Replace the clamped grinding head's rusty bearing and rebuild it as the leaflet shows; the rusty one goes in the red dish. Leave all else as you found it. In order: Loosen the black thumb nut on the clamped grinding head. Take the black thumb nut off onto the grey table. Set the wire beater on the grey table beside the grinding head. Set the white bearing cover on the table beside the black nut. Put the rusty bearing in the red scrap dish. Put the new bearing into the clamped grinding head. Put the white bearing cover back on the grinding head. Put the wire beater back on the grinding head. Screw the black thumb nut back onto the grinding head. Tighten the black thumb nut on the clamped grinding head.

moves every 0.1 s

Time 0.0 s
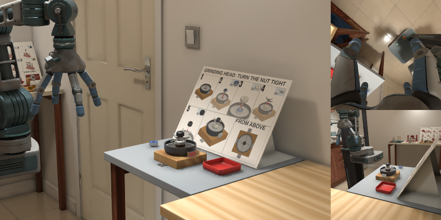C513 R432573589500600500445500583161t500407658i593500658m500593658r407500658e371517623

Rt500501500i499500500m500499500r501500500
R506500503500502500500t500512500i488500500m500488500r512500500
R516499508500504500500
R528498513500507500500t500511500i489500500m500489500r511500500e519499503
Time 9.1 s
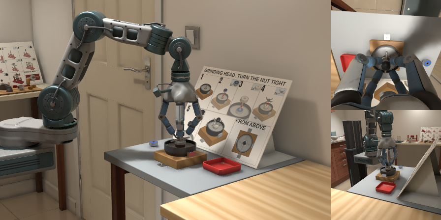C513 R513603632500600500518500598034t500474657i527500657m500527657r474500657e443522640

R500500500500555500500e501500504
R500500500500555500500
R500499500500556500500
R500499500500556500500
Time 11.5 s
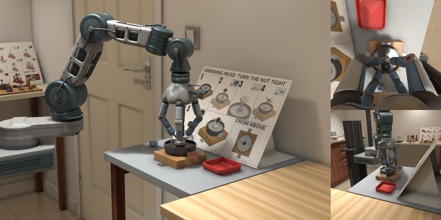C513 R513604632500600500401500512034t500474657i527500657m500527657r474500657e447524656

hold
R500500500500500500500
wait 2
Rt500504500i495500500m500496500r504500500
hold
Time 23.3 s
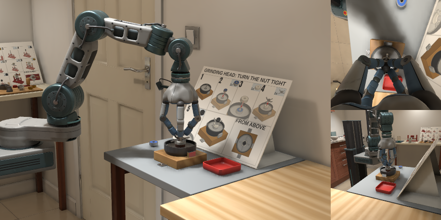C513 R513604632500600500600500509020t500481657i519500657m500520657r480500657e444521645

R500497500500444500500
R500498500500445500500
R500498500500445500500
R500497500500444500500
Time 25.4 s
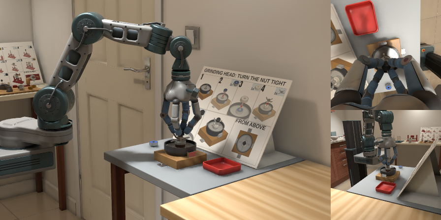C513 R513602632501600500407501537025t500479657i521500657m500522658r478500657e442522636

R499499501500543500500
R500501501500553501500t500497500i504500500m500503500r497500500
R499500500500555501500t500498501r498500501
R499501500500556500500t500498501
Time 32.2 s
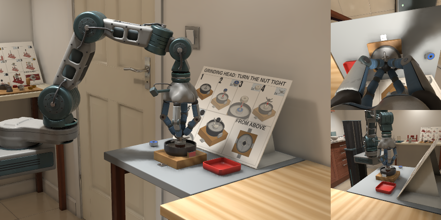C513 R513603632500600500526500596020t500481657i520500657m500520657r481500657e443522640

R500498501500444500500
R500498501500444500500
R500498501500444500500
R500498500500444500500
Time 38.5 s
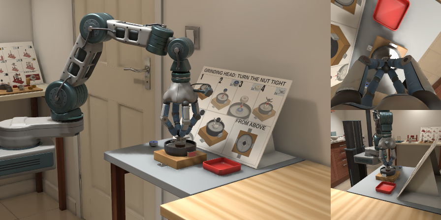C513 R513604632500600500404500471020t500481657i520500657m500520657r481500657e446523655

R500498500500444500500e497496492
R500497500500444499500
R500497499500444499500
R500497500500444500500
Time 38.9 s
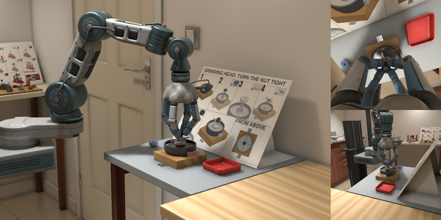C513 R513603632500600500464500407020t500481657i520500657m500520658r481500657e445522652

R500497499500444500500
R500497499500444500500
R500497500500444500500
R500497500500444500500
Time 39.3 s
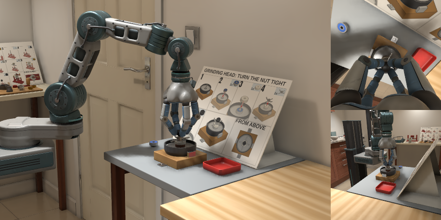C513 R513603632500600500543500410020t500481657i520500657m500520658r481500657e445522650

R500497500500444500500
R500497500500444500500
R501497500500444500500
R501497500501444500500
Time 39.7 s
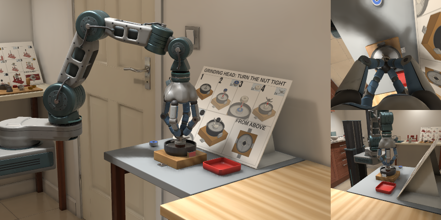C513 R513603632500600499595500469020t500481657i520500657m500520658r481500657e444521647

R500497500500444500500
R500497500500444500500
R500497500500444500500
R500497500500444500500
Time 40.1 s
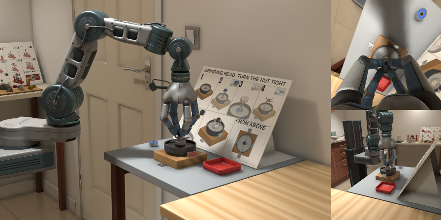C513 R513603632500600500588500548020t500481657i520500657m500520658r481500657e444521644

R500497500500445500500
R500497500500445500500
R500497500500444500500
R500497500500444500500
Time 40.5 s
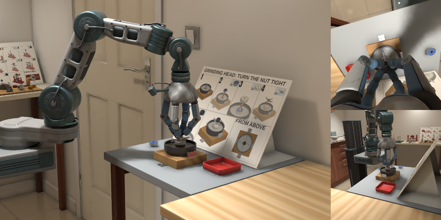C513 R513603632500600500526500596020t500481657i520500657m500520658r481500657e443521641

R500497500500444500500
R500497500500444500500
R500497500500444500500
R500497500500444500500
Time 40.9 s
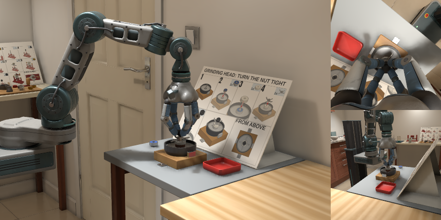C513 R513603632500600500457500590020t500481657i520500657m500520658r481500657e443522638

R500497500500444499500
R499497500500448499500
R499500500500467500500
R500501501500487500500e500502495
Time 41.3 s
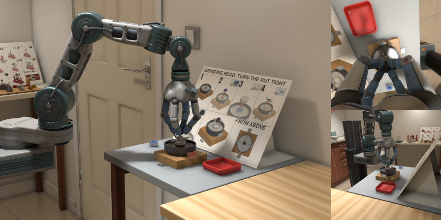C513 R513602632500600500406500533020t500481657i520500657m500520658r481500657e442522636

hold
hold
hold
hold
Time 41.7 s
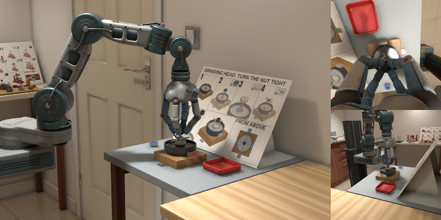C513 R513603632500600500405500531020t500481657i520500657m500520658r481500657e442523635

R498490500500503500500
R495482502500506500500
R485484506500511500500
R476492510500516500500t500513494i479500489
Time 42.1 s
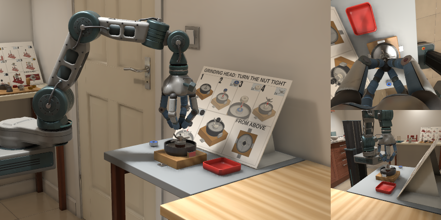C513 R510598633501600500408501540020t500481657i520500657m500520658r481500657e439521636

R472500512500519500500
R471505513500520501500
R472510512500520501500
R473512511500520500500
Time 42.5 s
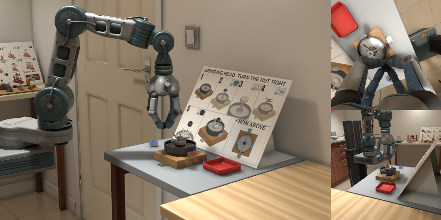C513 R500599637501600500421501561020t500481657i520500657m500520658r481500657e428517638

R474514511500520500500
R475516511501519501500
R477519510501519501500
R479521509500520500500
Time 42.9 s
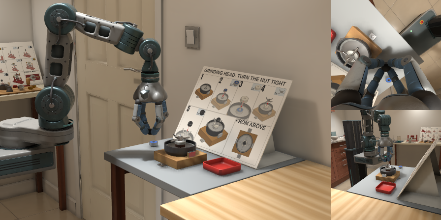C513 R488606642500600500444500583020t500481657i520500657m500520658r481500657e420515639

R482524508500520500500
R485526507500519500500
R489528504500518501500
R494528502500516500500
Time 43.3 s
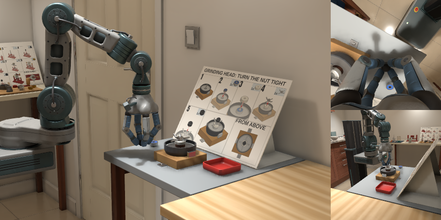C513 R481617645500600500470500595020t500481657i520500657m500520658r481500657e419515641

R497524501500510500500
R499518500
R500509500
hold
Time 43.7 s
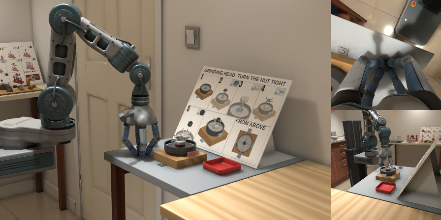C513 R480625645500600500478500598020t500481657i520500657m500520658r481500657e423516642

R500500500
hold
hold
R500499500t500507497i489500495m500487494r511500495
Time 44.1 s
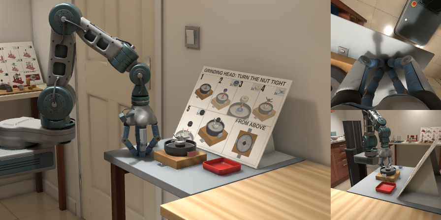C513 R481625645500600500478500598020t500481657i520500657m500520658r481500657e423516642

R500498500t500499500i501500500m500499500r501500500
R500497500t500498500i502500500m500502500r498500500
R500496500t500496500i504500500m500504500r496500500
R500488500t500493500i507500500m500508499r492500500
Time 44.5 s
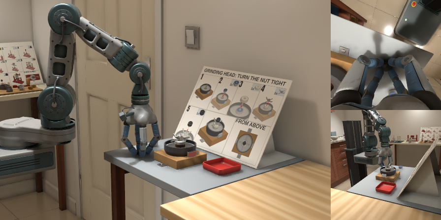C513 R481624645500600500478500598025t500478657i522500657m500522658r478500657e423516642

R501478500500501500500t500493500i507500500m500508499r492500500
R507469497500504500500i505500500m500505499r495500500
R515465494500507500500i502500500
R526465489500510500500
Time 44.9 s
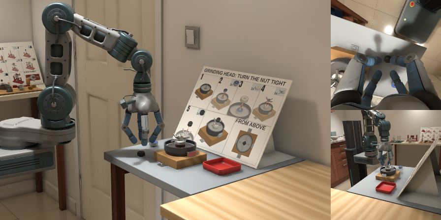C513 R483612644501600500483500599039t500472657i528500657m500529657r471500657e418515641

R536466485500512500500m500499500
R543470482500513501500
R546476481500512501500
R547486480500512500500
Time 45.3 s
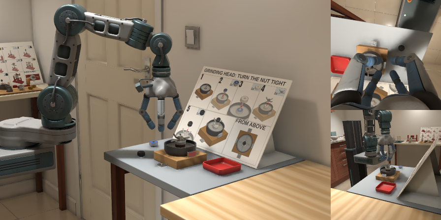C513 R500599637500600500501500600038t500472657i528500657m500528657r471500657e430517641

R544497481500511499500
R530512487500508499500
R514522494500505499500
R504524499
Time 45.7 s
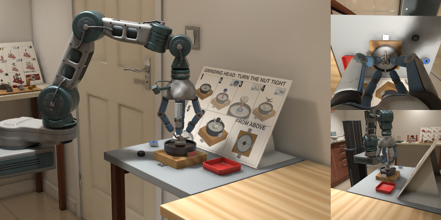C513 R513602632500600500513500599038t500472657i528500657m500528657r471500657e443522640

R501520500
R500512500
hold
hold
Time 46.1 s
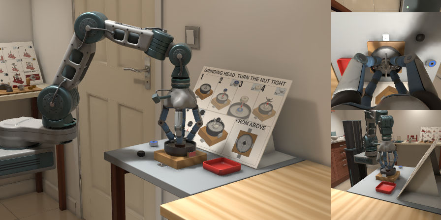C513 R513608632500600500513500599038t500472657i528500657m500528657r471500657e444522639

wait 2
Rt500504500i496500500m500496500r505500500
hold
Rt500504500i496500500m500496500
Rt500504500i496500500m500496500r505500500
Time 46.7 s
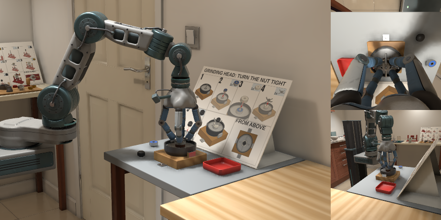C513 R513608632500600500513500599031t500475657i525500657m500525657r476500657e444522639

Rt500504500i496500500m500496500r505500500
Rt500504500i496500500m500496500r505500500
Rt500504500i496500500m500496500r505500500
Rt500504500i496500500m500496500r505500500
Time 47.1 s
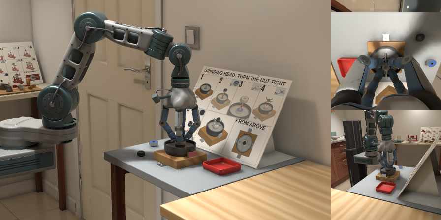C513 R513608632500600500513500599022t500480657i521500657m500520657r481500657e444522639

Rt500504500i496500500m500496500r505500500
Rt500505500i495500500m500496500r502500500
Rt500501499i498500499m500498499r503500498
Rt500504497i493500496m500493496r508500495
Rt500507496i488500494m500488494r513500493
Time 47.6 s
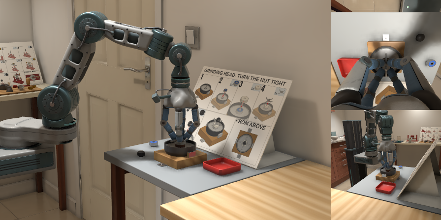C513 R513608632500600500513500599017t500482657i519500658m500518657r483500657e444522639

Rt500506497i491500495m500491495r510500495
Rt500505498m500492496r509500496
hold
hold
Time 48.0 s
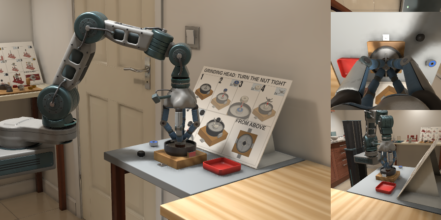C513 R513608632500600500513500599016t500483657i518500657m500517657r484500657e444522639

R500490500
R500481500
R499476500
R500477497500501501500
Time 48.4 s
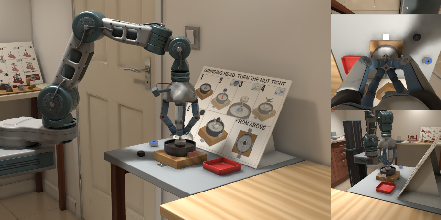C513 R513602632501600500513500599016t500483657i518500657m500517657r484500657e442521640

R502483484500504501500t500506497i489500495m500490495r511500495
R504492469500507500500t500507496i488500494m500489494r513500494
R504504457500509500500t500508496i487500494m500488494
R504514453500510500500
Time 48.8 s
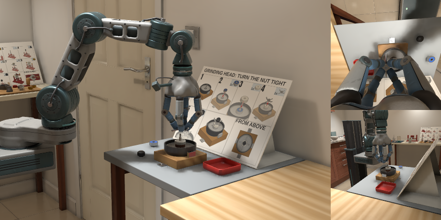C513 R514597624500600500520500598015t500483656i518500657m500517656r484500657e444523635

R505523454500511500500t500507497
R505528457500511500500
R504534463500511500500
R503538469499510499500
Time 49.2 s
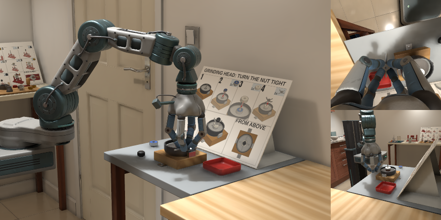C513 R517609603499600501537500593015t500483657i518500657m500517656r484500657e451529626

R502537480499509499500
R501532490499507499500
R501524497
R500517500500501500500
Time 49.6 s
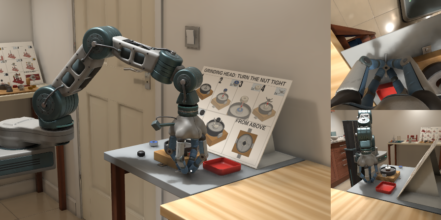C513 R518622597500600500546500589015t500483657i518500657m500517656r484500657e455533622

R500509500
hold
hold
R500499500t500505498i490500496m500491496r510500496
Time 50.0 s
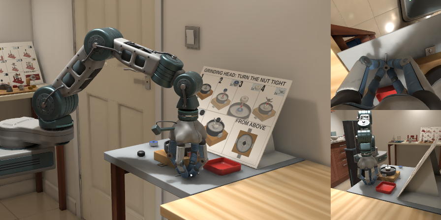C513 R518625597500600500546500589015t500483657i518500657m500517656r484500657e455534622

R500498500t500502500i497500499m500497499r503500499
R500497500t500499500i501500500m500501500r499500500
R500495501t500497500i503500500m500503500r497500500
R500488501t500495499i505500499m500505499r495500499
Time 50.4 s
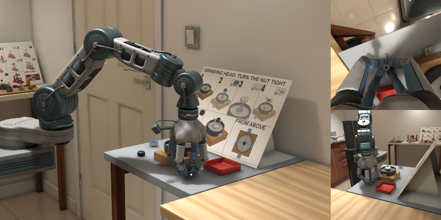C513 R518625597500600500546500589018t500482657i519500657m500519657r483500658e455533622

R500479501t500483500i516500500m500516500r482500499
R499471505500497500500t500486500i513500500m500514500r484500500
R498467513500494500500t500490501
R497465525500491500500r496500500
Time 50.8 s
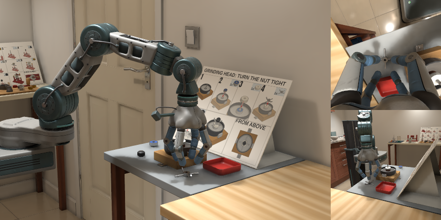C513 R517615599500600500543500590045t500467657i532500657m500531657r468500657e452530624

R496466536500489500500r499500500
R496470543500488501500m500501501
R495474547500488501500
R495481549500488501500
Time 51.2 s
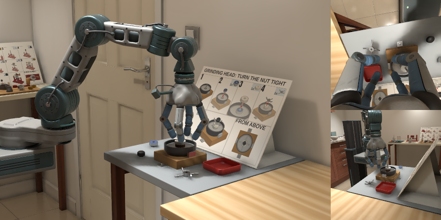C513 R516601614500600500529500596049t500466658i534500657m500534657r466500657e446524634

R495489547500489500500e488492518
R496505535500491500500
R497518520501494500500
R499525509
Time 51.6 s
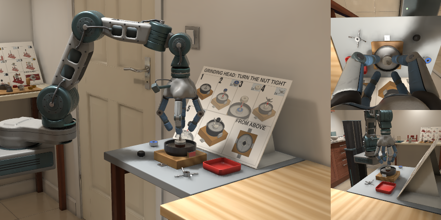C513 R513601631501600499514501599050t500466658i534500657m500535658r466500657e442522639

R500526503
R500523500
R500518500500500500500
R500510500
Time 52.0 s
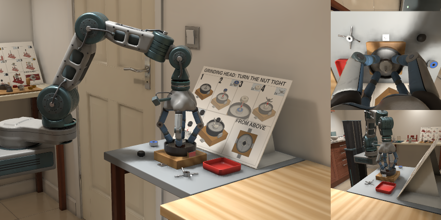C513 R513610632500600500513500599050t500466658i534500657m500535658r466500657e445523639

hold
hold
hold
Rt500506500i496500500m500494500r505500500
hold
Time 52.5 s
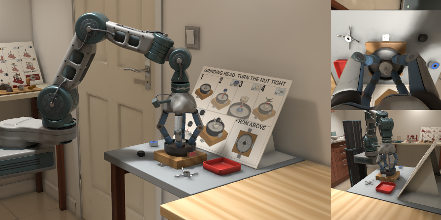C513 R513612632500600500513500599048t500467658i533500657m500534658r467500657e445523639

Rt500506500i496500500m500494500
Rt500506500i496500500m500494500r505500500
Rt500506500i496500500m500494500r505500500
Rt500506500i496500500m500494500
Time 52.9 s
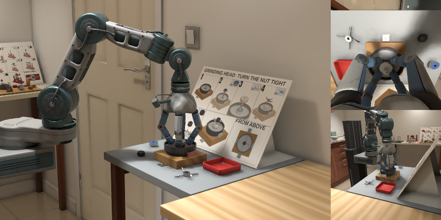C513 R513612632500600500513500599034t500474658i528500657m500527658r473500657e445523639

Rt500500499i496500500m500499499r505500500
Ri496500500r499500500
Rt500505498i498500499m500494498r503500499
Rt500509497i494500497m500489496r508500496
Rt500512496i489500495m500484494r514500494
Rt500509497i491500496m500487495r511500496
Rr510500496
hold
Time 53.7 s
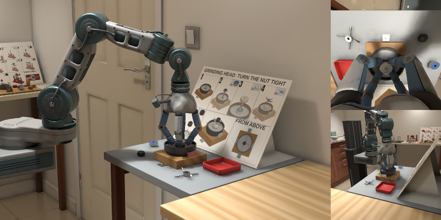C513 R513612632500600500513500599031t500476658i525500657m500526658r475500657e445523639

Rm500487495
hold
Rt500509496i491500496r511500495
R500498500i490500496m500486494
R500490500t500510496
R500482500m500485494r512500495
R500477501
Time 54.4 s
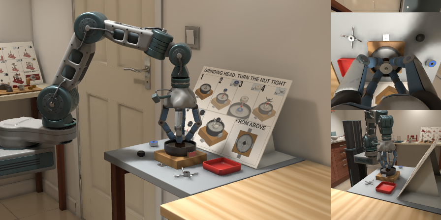C513 R513607632501600500513500599031t500476658i525500657m500526658r475500657e444522639

R498475501i489500495
R491476504
R481480508t500510496m500484494r513500495
R468493514i488500495
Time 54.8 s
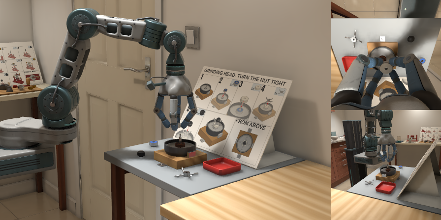C513 R508598634501600500513500599031t500476658i525500657m500526658r475500657e438520640

R458506518m500484493r513500494
R455516519m500483493
R456522518t500511496r514500494
R461525516
